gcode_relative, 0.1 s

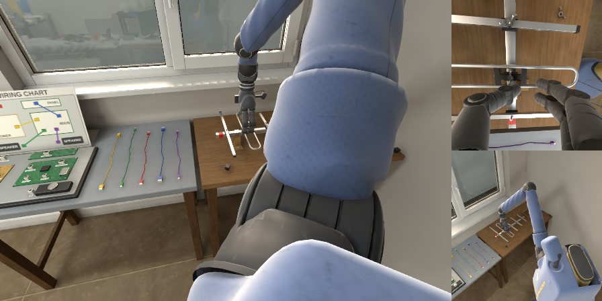R 374 -831 121, -5 6 -100, -59 81 8, 26, tips 0 -23 175, 15 27 178, -15 26 178. Base. Head -63 40. Camera 91 -84 654, 35 -68 -64, -89 -45 0

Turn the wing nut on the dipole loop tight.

G91 G1 X0.1 Y-7.5 Z-0.3 A0.1 B-0.1 C-0.5 S31.8
M100 (thumb) 0.0 -1.0 -0.1
